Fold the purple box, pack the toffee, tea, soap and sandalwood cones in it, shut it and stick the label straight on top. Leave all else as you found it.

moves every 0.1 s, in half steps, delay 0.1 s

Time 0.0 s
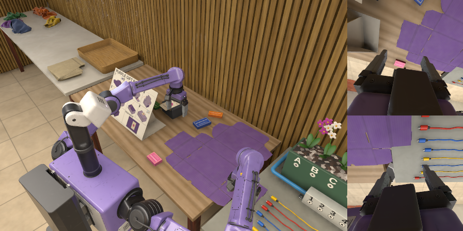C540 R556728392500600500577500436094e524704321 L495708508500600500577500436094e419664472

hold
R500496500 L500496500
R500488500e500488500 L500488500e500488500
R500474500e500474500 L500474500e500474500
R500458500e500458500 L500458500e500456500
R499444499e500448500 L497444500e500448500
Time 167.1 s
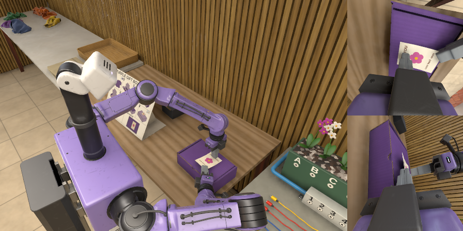C540 R524737438507516598519403514000e539662337 L539738454500600500420500439000e462651470

L500530500
R500498500 L500524500
R500490500
R499488499500500500513
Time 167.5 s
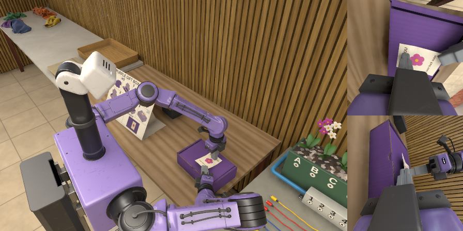C540 R524737438507516598519403514000e539662337 L538741454500600500421500439000e463653470

hold
hold
hold
R504500496
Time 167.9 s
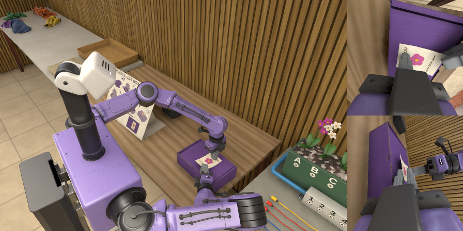C540 R524736438507516598519403514013e539660337 L538741454501600500421501439000e463653470

R503498483
R501494460e502494456
R497490436
R502482421 L500508500
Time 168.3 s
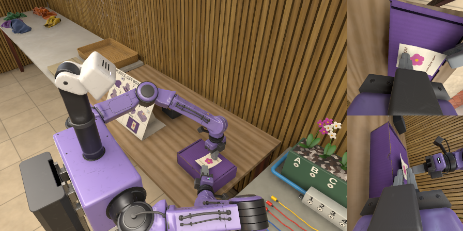C540 R524735434507516598519403514013e539660334 L538741454501600500421501439000e463653470

R509472417501504501500 L500496500
R529460411500510500500 L492486494499500501528
R551452403500518500500 L478478483e488476514
R567448397500522500500 L458476468e478462521
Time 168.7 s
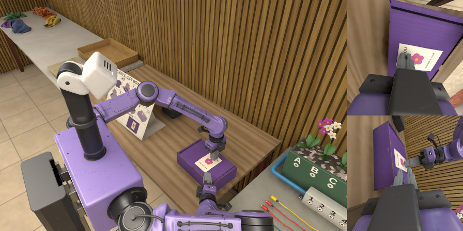C540 R528730418512517598520403514013e538654316 L538740454500600500421500439028e462651471

R571448395501524501500 L437484452e476454521
R568454407501524501500 L437500452e481464515
R557462423501520501500 L453516465
R539474448501514501500 L474526481
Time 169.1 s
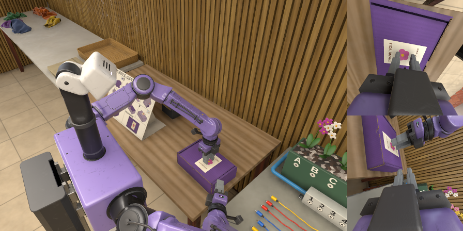C540 R537723404523517596522403512013e532649301 L529738447501600500421501439028e459646473

R523486472 L490530493
L496526499
L499518499
hold
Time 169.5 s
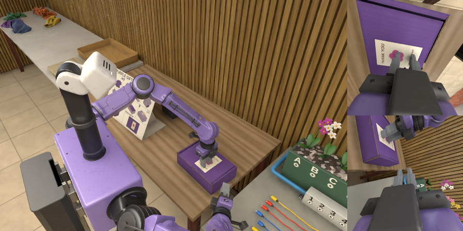C540 R541720399527516595522403510013e527647293 L527741446501600500421501439028e459646473

hold
hold
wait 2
R506502503
hold
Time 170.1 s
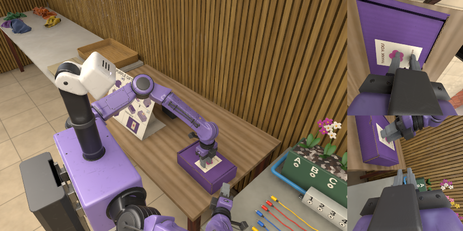C540 R541720399527516595522403510013e527647293 L527741446501600501421502439028e459646473

hold
hold
hold
R503502500500500500540 L499488501
R503502500500500500540 L494458503499500504540
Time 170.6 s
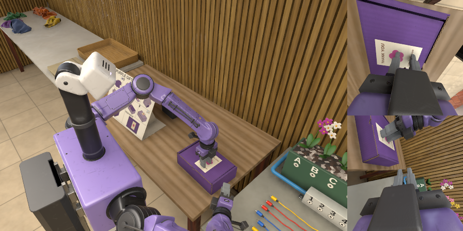C540 R541720399527516595522403510013e527647293 L527741446501600501421502439028e459645473

R501500501500500500540 L477428519500500503540
R497498500500500500518 L453408537499500501528e441438543
L427414559e418440562
R497500500 L408428575e401446570
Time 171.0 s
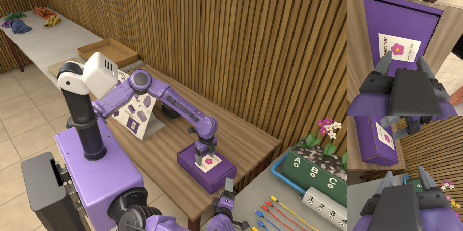C540 R542721399527516595523403510069e527647293 L525733448500600501421500439070e455639476

L401442581e393452567
L404450579e394462560
L418460565e407474548
L435468551
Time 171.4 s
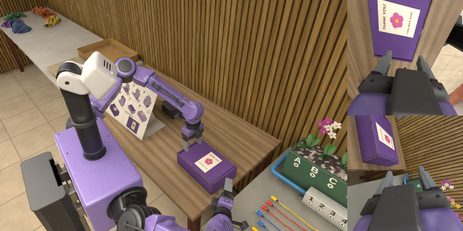C540 R542721399527516595523403510070e527647293 L510722460501600500421500439070e439631487

L458482532
hold
hold
hold
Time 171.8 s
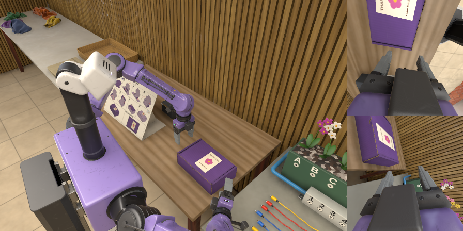C540 R541720399527516595522403510070e527647293 L502718467500600500421500439070e429629491

hold
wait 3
R497498500
hold
hold
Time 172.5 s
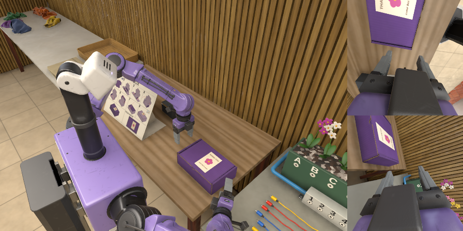C540 R541721399527516595523403510070e527647293 L502718467500600500421500439070e429629491

hold
hold
hold
hold
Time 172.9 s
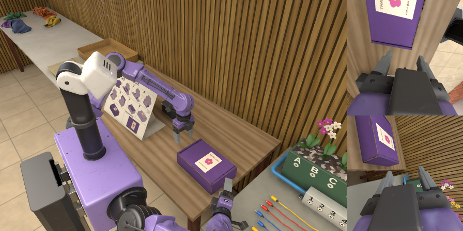C540 R541720399527516595523403510070e527647293 L501718467500600500421500439070e429629491

hold
hold
hold
hold
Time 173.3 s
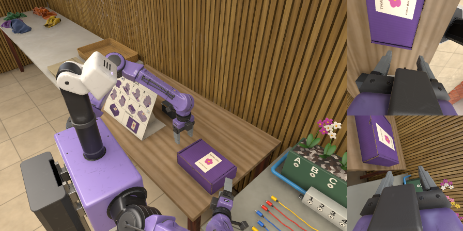C540 R541720399527516595523403510070e527647293 L502718467500600500421500439070e429629491

done
